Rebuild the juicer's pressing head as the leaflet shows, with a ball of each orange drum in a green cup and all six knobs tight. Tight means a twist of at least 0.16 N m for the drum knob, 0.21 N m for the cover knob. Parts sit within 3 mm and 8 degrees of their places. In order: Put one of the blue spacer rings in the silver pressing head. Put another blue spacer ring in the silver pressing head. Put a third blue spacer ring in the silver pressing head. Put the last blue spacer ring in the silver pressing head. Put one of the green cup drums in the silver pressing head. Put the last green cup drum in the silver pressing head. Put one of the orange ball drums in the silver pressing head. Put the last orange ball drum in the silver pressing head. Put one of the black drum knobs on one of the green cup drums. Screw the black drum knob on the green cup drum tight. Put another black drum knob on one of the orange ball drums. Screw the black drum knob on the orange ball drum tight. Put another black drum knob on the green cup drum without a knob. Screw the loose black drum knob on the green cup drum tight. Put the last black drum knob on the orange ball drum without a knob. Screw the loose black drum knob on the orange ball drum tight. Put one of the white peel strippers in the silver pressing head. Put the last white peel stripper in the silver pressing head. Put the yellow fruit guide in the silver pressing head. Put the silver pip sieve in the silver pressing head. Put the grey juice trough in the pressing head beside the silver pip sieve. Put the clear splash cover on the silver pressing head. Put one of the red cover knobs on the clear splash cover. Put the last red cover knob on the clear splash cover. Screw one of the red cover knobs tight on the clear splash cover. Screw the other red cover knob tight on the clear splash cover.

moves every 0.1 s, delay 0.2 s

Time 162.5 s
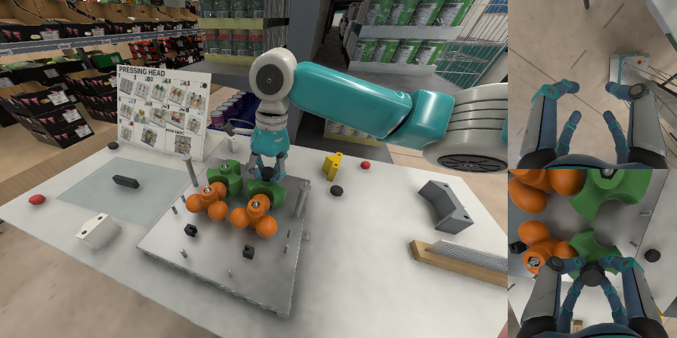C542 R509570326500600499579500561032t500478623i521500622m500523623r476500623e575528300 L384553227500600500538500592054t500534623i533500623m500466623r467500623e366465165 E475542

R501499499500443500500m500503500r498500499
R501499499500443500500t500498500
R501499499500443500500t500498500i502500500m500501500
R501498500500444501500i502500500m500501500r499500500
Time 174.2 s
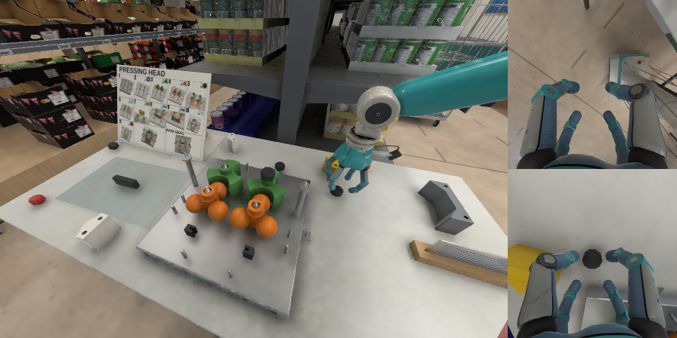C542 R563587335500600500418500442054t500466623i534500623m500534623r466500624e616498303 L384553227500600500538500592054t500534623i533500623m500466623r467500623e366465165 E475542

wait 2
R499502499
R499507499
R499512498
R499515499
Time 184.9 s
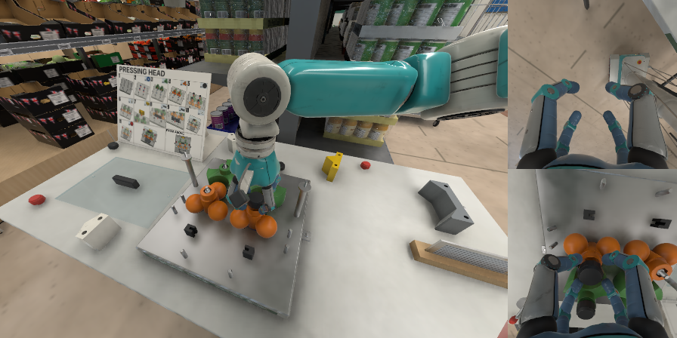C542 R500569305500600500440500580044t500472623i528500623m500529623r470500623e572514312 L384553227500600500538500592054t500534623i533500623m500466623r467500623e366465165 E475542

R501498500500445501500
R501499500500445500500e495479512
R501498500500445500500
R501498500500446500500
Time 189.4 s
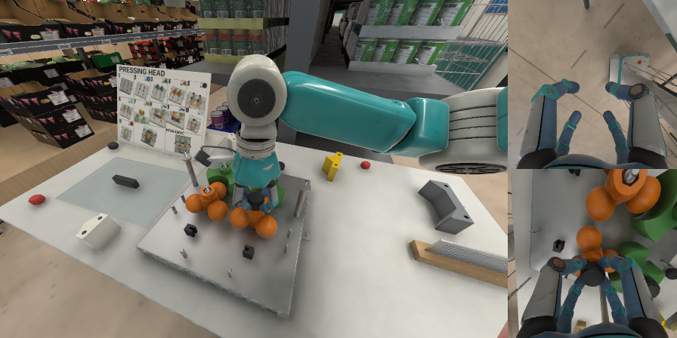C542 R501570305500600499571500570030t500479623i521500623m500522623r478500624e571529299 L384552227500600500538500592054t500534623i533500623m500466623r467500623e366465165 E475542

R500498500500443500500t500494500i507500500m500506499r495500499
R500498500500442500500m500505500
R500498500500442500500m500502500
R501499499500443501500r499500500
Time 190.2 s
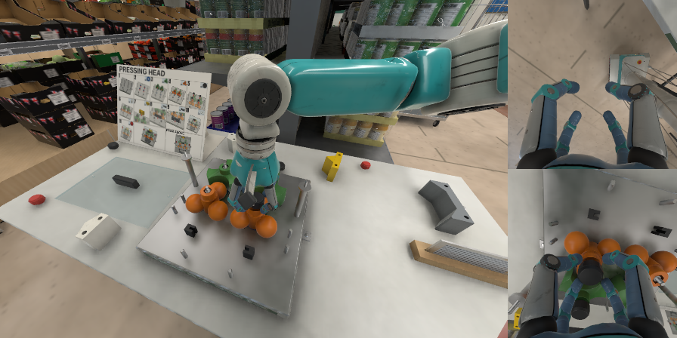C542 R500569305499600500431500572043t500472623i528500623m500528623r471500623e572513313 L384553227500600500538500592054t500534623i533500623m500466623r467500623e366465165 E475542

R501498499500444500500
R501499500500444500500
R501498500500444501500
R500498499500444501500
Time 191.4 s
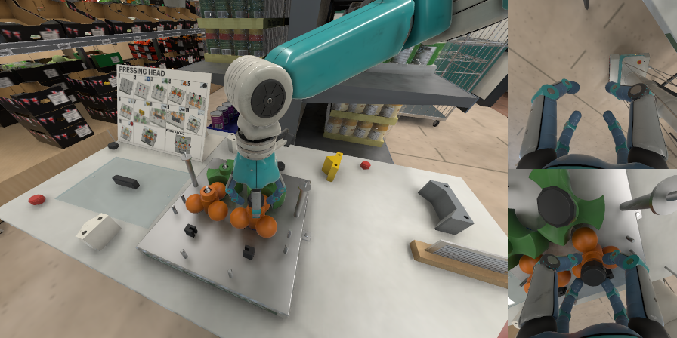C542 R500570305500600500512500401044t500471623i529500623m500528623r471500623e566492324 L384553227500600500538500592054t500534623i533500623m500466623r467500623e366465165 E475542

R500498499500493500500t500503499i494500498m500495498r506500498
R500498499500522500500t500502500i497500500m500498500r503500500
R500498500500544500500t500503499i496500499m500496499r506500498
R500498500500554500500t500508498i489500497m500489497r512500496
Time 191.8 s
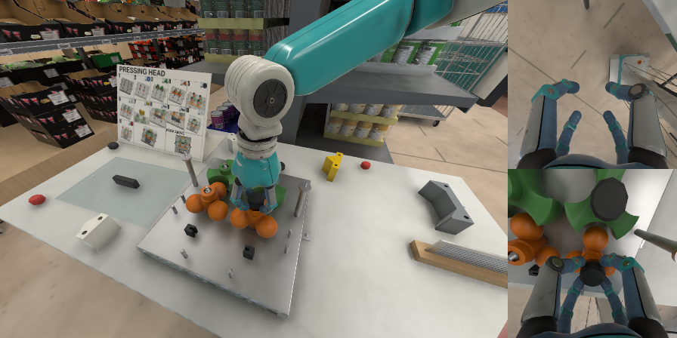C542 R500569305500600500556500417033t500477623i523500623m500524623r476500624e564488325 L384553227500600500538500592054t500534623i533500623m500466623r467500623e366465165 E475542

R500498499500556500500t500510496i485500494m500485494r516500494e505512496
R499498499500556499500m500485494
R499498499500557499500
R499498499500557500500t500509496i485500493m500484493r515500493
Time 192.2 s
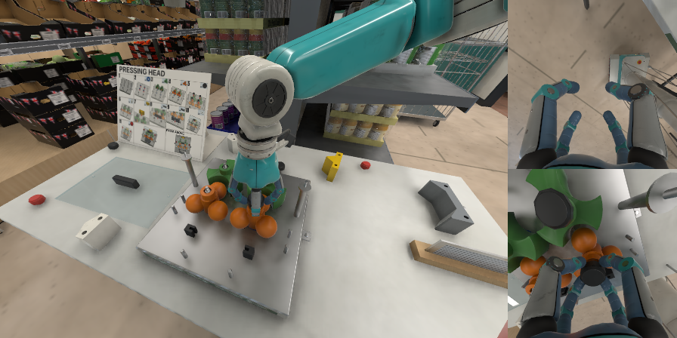C542 R500570305500600500488500401031t500479623i522500623m500524623r478500623e567493324 L384553227500600500538500592054t500534623i533500623m500466623r467500623e366465165 E475542

R499498499500556500500t500510496i483500492m500483493r517500493
R498498499500556500500t500511495i481500491m500481491r518500491
R498498499500556500500t500512495r519500491
R498498499500556500500
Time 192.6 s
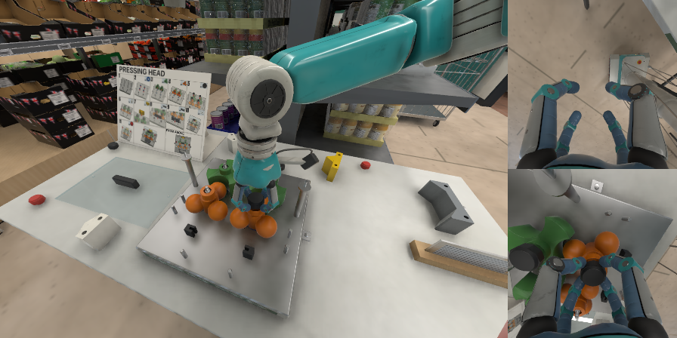C542 R501570305500600500418500442031t500479623i522500623m500523623r478500623e569500321 L384553227500600500538500592054t500534623i533500623m500466623r467500623e366465165 E475542

R498497500500556500500
R498497500500557500500
R497497500501557500500
R497497500501556500500e501516490
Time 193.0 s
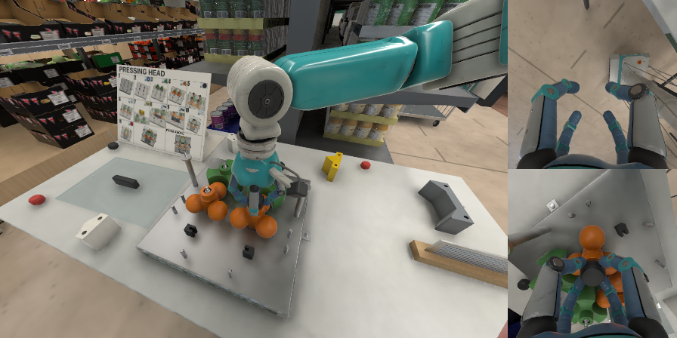C542 R501570305500600500402500521030t500479623i522500623m500522623r478500623e571507317 L384553227500600500538500592054t500534623i533500623m500466623r467500623e366465165 E475542

R497497500500556500500
R497497500500556500500
R497497500500556500500
R497497501501557501500
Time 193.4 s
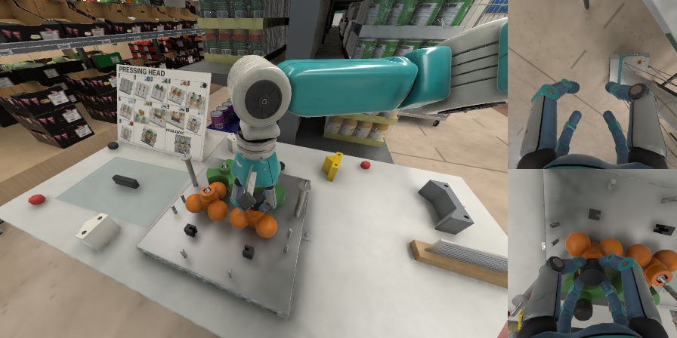C542 R501570305500600500450500586030t500479623i522500623m500522623r478500623e572515312 L384552227500600500538500592054t500534623i533500623m500466623r467500623e366465165 E475542

R497497501501556501500
R497497501500556500500e497518482
R497497501500552500500
R497497501501533500500
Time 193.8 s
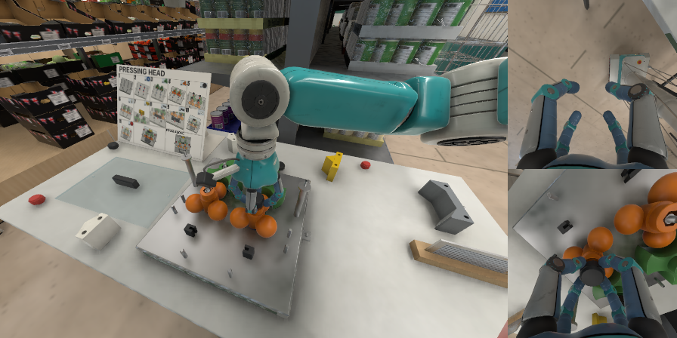C542 R501570305500600500530500595030t500479623i521500623m500522623r478500623e572524305 L384552227500600500538500592054t500534623i533500623m500466623r467500623e366465165 E475542

R497496501501513501500
hold
hold
Rt500509496i486500494m500487495r515500494
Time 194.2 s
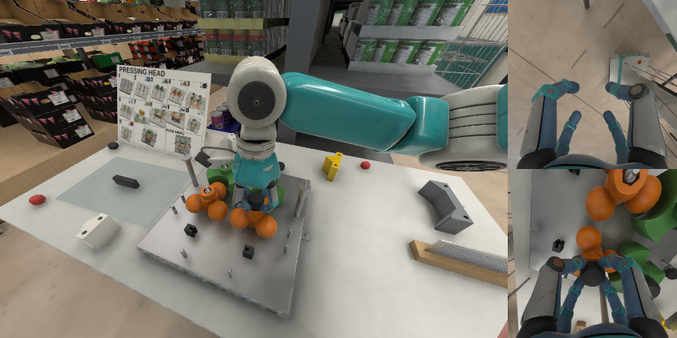C542 R501570305500600500573500569030t500479623i521500623m500522623r478500623e571529300 L384553227500600500538500592054t500534623i533500623m500466623r467500623e366465166 E475542

R497497501501496501500t500503498i495500498m500495498r505500498
R497497501501477501500t500499500i501500500m500501500r499500500
R498497500500456501500t500498500i502500500m500502500r498500500
R499497500500445500500t500496500i504500500m500503499r498500499
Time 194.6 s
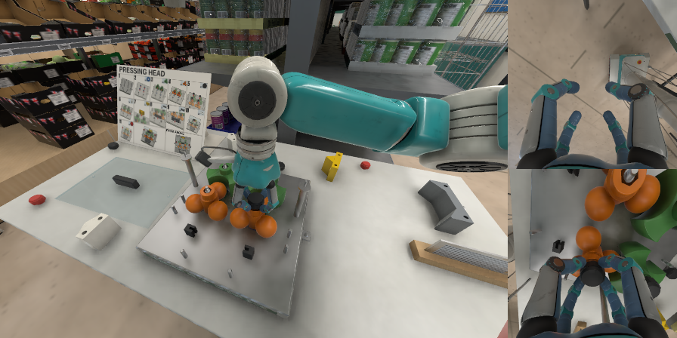C542 R501570305500600500572500570031t500479623i521500623m500523623r477500624e572529300 L384553227500600500538500592054t500534623i533500623m500466623r467500623e366465165 E475542

R500498500500442500500t500495500i505500500m500504499r497500499e501477522
R501498500500443501500t500495500i506500500m500504500r496500499
R501499500500443501500
R501499499500443500500r499500500
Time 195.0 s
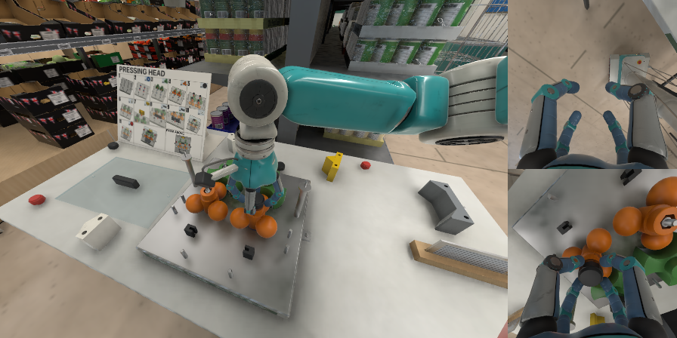C542 R500570305500600500508500600037t500475623i524500623m500526622r473500624e572521307 L384553227500600500538500592054t500534623i533500623m500466623r467500623e366465165 E475542

R500498499500444500500
R500498499500444500500
R501499499500444500500
R501499500500444501500
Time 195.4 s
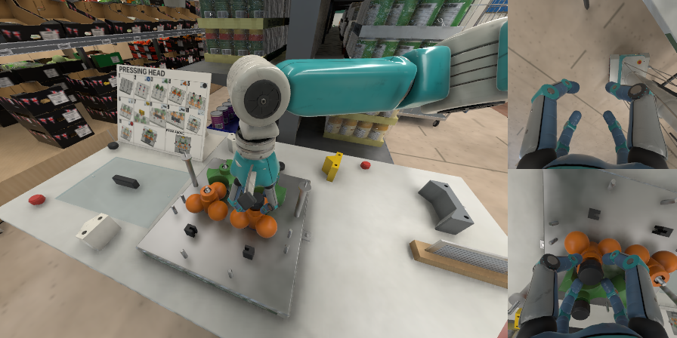C542 R500570305500600500431500573043t500472623i528500623m500528623r471500623e572513314 L384553227500600500538500592054t500534623i533500623m500466623r467500623e366465165 E475542

R501498500500443501500
R501498500500443500500e495480511
R501498499500444500500
R500498499500444500500
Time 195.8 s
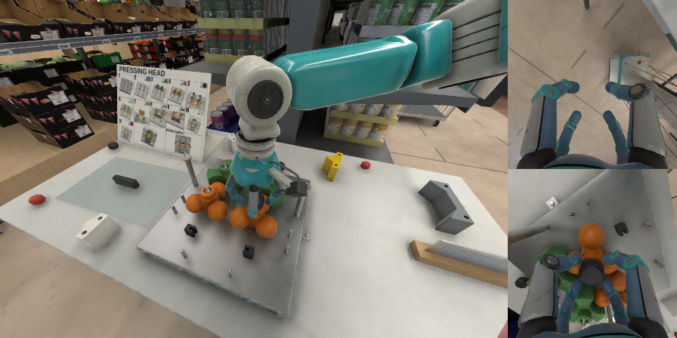C542 R500570305499600500400499498043t500472623i528500623m500528623r471500623e571505318 L384553227500600500538500592054t500534623i533500623m500466623r467500623e366465165 E475542

R501498499500444500500
R501499500500444501500
R500499500500443501500
R500498500500443500500
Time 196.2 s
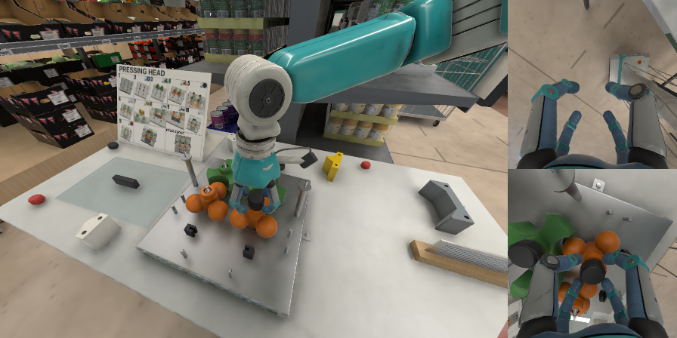C542 R500569305500600500434500425043t500472623i528500623m500528623r471500623e568498322 L384553227500600500538500592054t500534623i533500623m500466623r467500623e366465165 E475542

R501498500500444500500
R501498500500444500500
R501498499500447501500t500503500i496500500m500497500r504500500
R500498499500467501500t500511500i489500500m500490500r511500500
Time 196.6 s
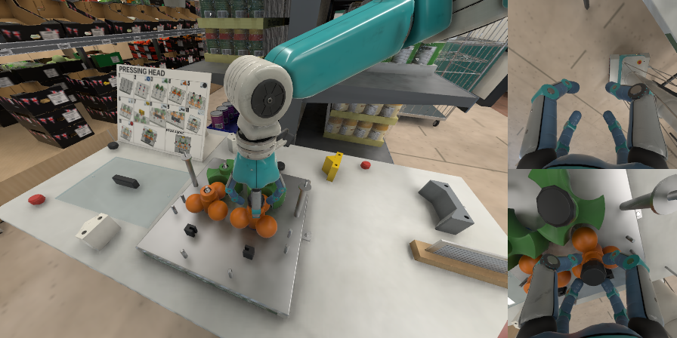C542 R500570305500600500512500401043t500472623i528500623m500528623r471500623e565491324 L384553227500600500538500592054t500534623i533500623m500466623r467500623e366465165 E475542

R500498500500492500500t500503500i495500499m500495499r505500499
R500498500500522500500t500501500i498500500m500499500r502500500
R500499499500544500500t500502499i496500498m500496498r505500498e504510497
R500499499500554499500t500508497i488500496m500489496r512500496
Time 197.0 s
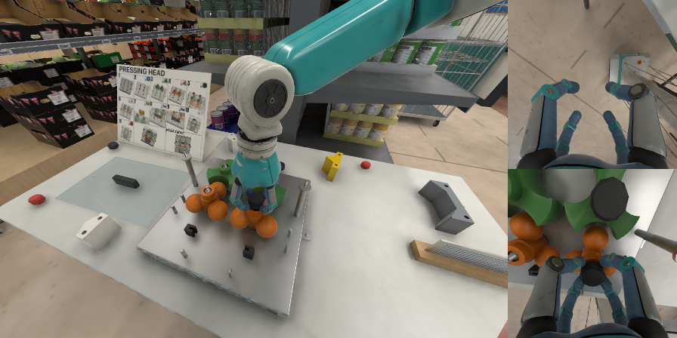C542 R500569305500600500556500417033t500478623i523500623m500524623r476500623e564488325 L384553227500600500538500592054t500534623i533500623m500466623r467500623e366465165 E475542

R500498499500556499500t500513495i483500492m500482493r517500492
R500498500500557500500i482500492m500483493r517500492
R499498500500557500500
R499498500500556500500
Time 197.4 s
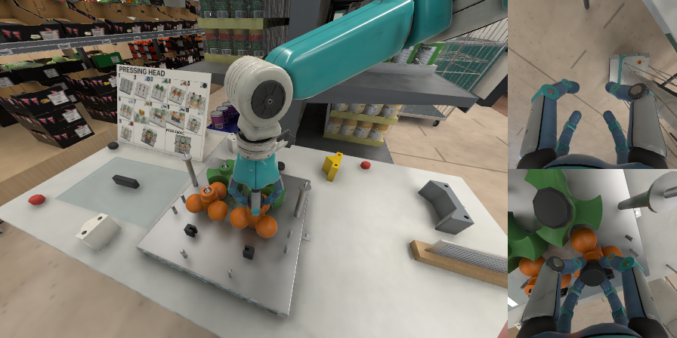C542 R500570305500600500488500401029t500479622i521500622m500522622r479500622e566493324 L384553227500600500538500592054t500534623i533500623m500466623r467500623e366465165 E475542

R499498499500556499500
R499497499500556499500
R498498500500556500500
R498498500501556500500
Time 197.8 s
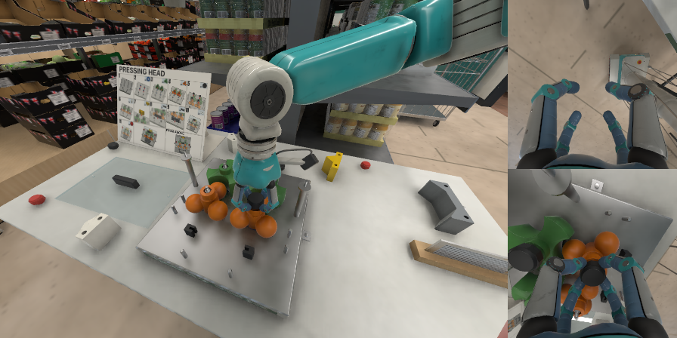C542 R501570305500600500418500442028t500480622i521500622m500521622r479500622e569500321 L384553227500600500538500592054t500534623i533500623m500466623r467500623e366465165 E475542

R498497500501556500500e503514492
R498497500500556500500
R498497500500557500500
R498497500500557500500
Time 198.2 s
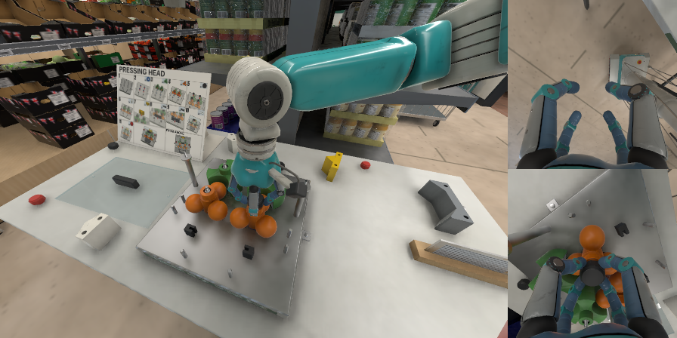C542 R501570305500600500402500521028t500479622i521500622m500521622r479500622e571507317 L384553227500600500538500592054t500534623i533500623m500466623r467500623e366465165 E475542

R497497500500556500500
R497497500500556500500
R497497500501556500500
R497497500501556500500e499517486
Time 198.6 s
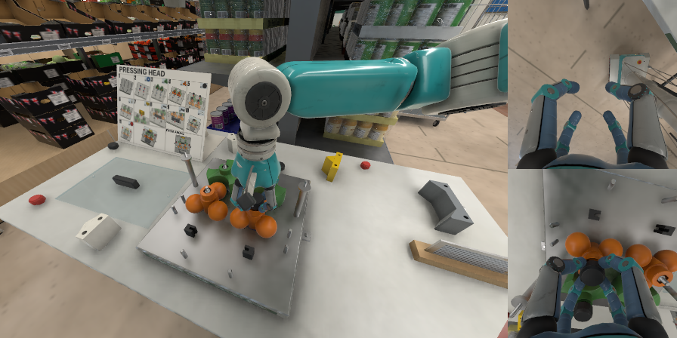C542 R501570305500600499450501586028t500479623i521500622m500521622r479500622e572515312 L384553227500600500538500592054t500534623i533500623m500466623r467500623e366465165 E475542

R497497500500556500500
R497497501500556501500
R497497501500552501500
R497497500501533500500
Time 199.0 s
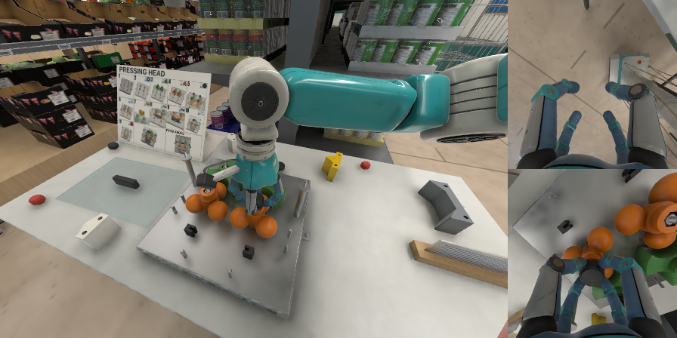C542 R501570305501600500529500596028t500479622i520500622m500521622r479500622e572523306 L384553227500600500538500592054t500534623i533500623m500466623r467500623e366465165 E475542

R497497500501513500500
hold
hold
Rt500508496i488500495m500488495r513500495
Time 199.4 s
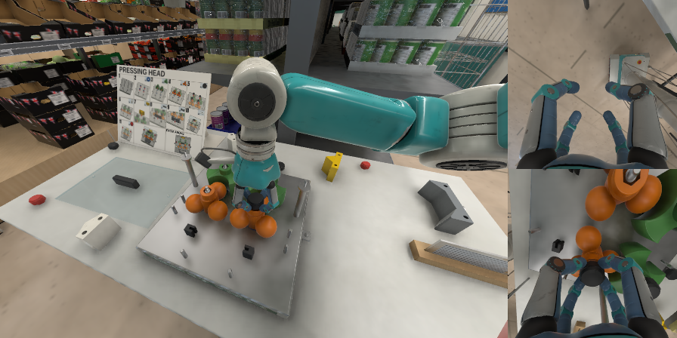C542 R501571305500600500572500569028t500480622i520500622m500521622r479500622e572529300 L384553227500600500538500592054t500534623i533500623m500466623r467500623e366465165 E475542

R497497501500496501500t500503499i496500499m500496499r505500499
R497497500500477501500t500499500i501500500m500501500r499500500
R498497500500456501500t500498500i502500500m500502500r498500500
R498498500500444501500t500497500i503500500m500503500r497500500e502478523
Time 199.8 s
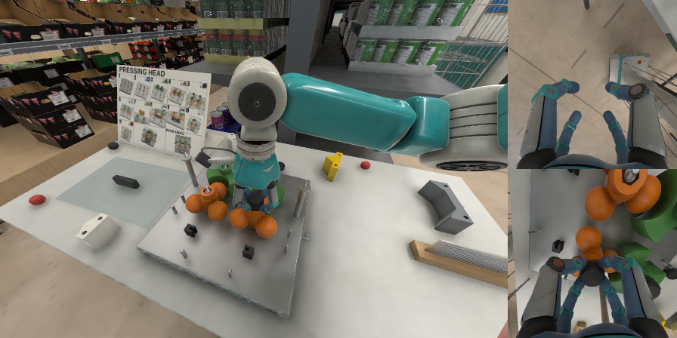C542 R501570305500600500571500570029t500479622i520500622m500522622r478500623e572528300 L384553227500600500538500592054t500534623i533500623m500466623r467500623e366465165 E475542

R500498500501442501500t500496500i505500500m500503500r497500499
R500498500501442500500t500495500i506500500m500504500r497500499
R501498499500442500500t500496500
R501499499500443500500
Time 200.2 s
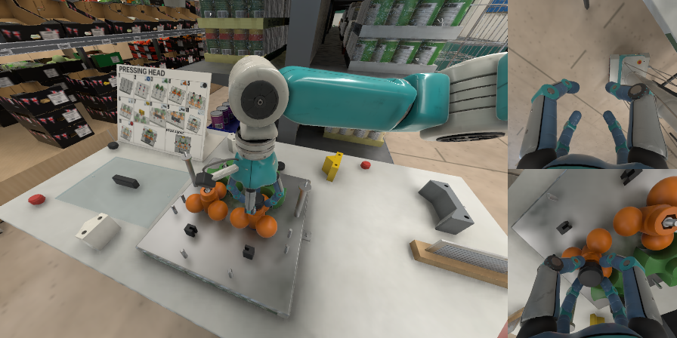C542 R500570305499600500508500600036t500476623i523500623m500525623r473500623e573520308 L384553227500600500538500592054t500534623i533500623m500466623r467500623e366465165 E475542

R501499499500444500500
R501498500500444500500
R500498500500444500500
R500498499499443500500
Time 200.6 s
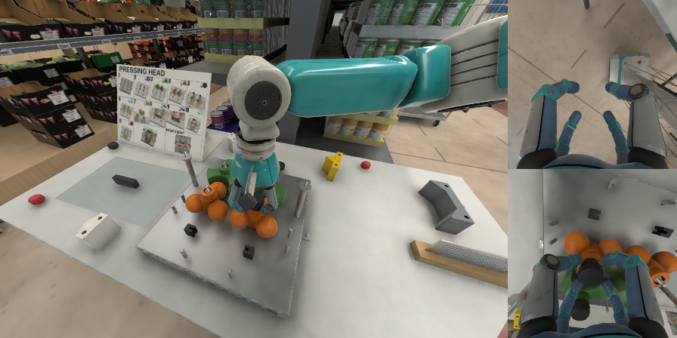C542 R500570305500600501431499572043t500472623i528500622m500528623r471500623e572512314 L384552227500600500538500592054t500534623i533500623m500466623r467500623e366465165 E475542

R501499499499444500500e495480511
R501499500500444501500
R501498500500443501500
R501498499500443500500
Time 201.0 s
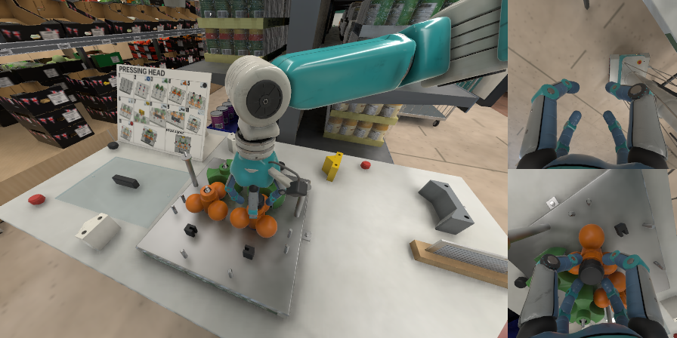C542 R500570305500600500400500497043t500472623i528500623m500528623r471500623e570504319 L384553227500600500538500592054t500534623i533500623m500466623r467500623e366465165 E475542

R500498499500444500500
R500498500500444500500
R501499500500444501500
R501499500500443501500
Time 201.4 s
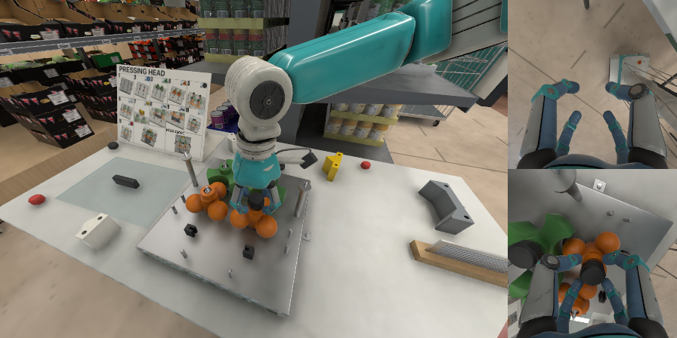C542 R500570305500600500435500424043t500472623i528500623m500528623r471500623e568497322 L384553227500600500538500592054t500534623i533500623m500466623r467500623e366465165 E475542

R501498499500444500500
R501498500500444500500
R500498499500447500500t500503500i497500500m500497500r503500500
R500498500500467501500t500511500i490500500m500489500r511500500
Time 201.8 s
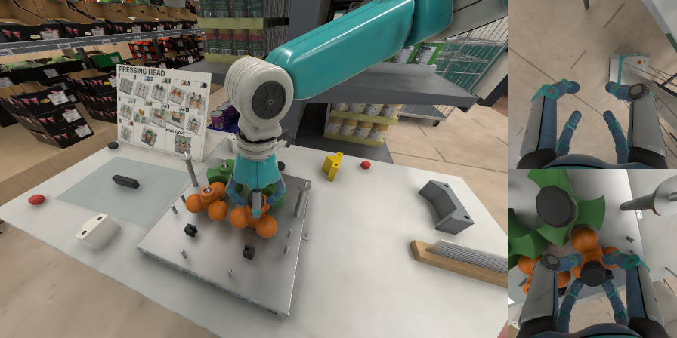C542 R500570305500600500512500401043t500472623i528500623m500528623r471500623e565491324 L384553227500600500538500592054t500534623i533500623m500466623r467500623e366465165 E475542

R500498500500492501500t500506500i494500500m500494500r506500500
R501499499500522500500t500503499i495500499m500494498r505500499
R501499499500544499500t500505496i490500495m500488494r509500495e505508498
R500499499500554499500t500510494i484500492m500483491r515500492
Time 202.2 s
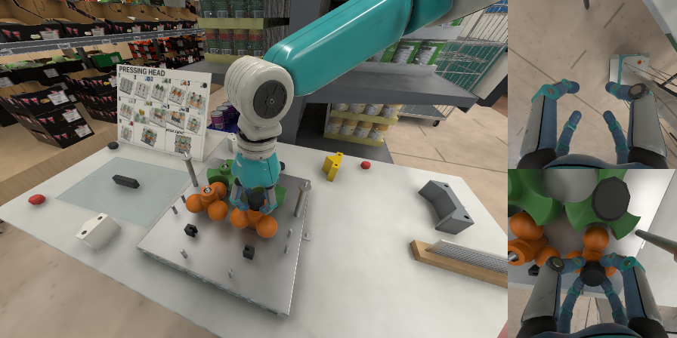C542 R500570305499600500557500418033t500478623i523500623m500525624r477500623e564488325 L384553227500600500538500592054t500534623i533500623m500466623r467500623e366465165 E475542

R500498500500556500500t500510495i485500493m500484493
R499497500500556500500t500508496r513500494
R499497500500556500500t500508497m500485494
R499497499501557500500
